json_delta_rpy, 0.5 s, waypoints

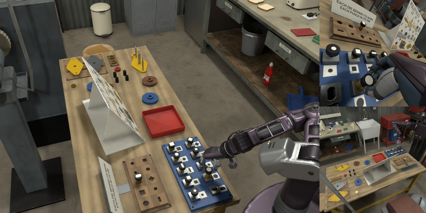R 411 -133 897, -3 5 -100, 87 49 0, 21, tips 12 21 104, 20 56 105, 5 53 105, -8 35 47, -18 35 43. Base. Camera -82 446 1843, 63 -43 -65, -57 -83 1

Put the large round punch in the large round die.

{"arm": {"position": {"x": -0.4, "y": -0.2, "z": -11.9}, "rotation": {"roll": 0.0, "pitch": -0.1, "yaw": 0.0}, "grip": 0.08, "thumb": {"thumb_x": 3.0, "thumb_y": 18.0, "thumb_z": -5.0}, "index": {"index_x": -1.6, "index_y": -10.4, "index_z": -3.0}, "middle": {"middle_x": -0.2, "middle_y": -7.7, "middle_z": -3.1}, "ring": {"ring_x": -1.0, "ring_y": 1.0, "ring_z": 0.0}, "little": {"little_x": 0.2, "little_y": 0.1, "little_z": 0.1}}, "base": {"forward": 0.0, "left": -0.2, "turn_left": 0.0}}
